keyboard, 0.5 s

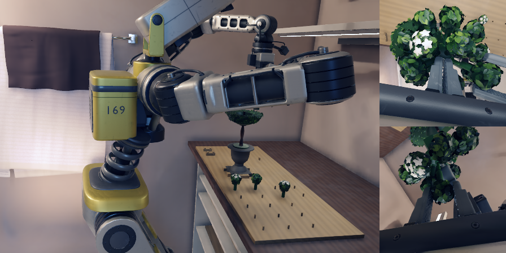R 261 110 1045, -13 29 95, -95 -29 -4, 34. L 242 133 1100, 0 100 0, 11 0 -99, 4. Base. Camera 1255, 1 25 97, 100 -6 0

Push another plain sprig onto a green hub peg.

R> a4 f14 w11 x1 L> x4
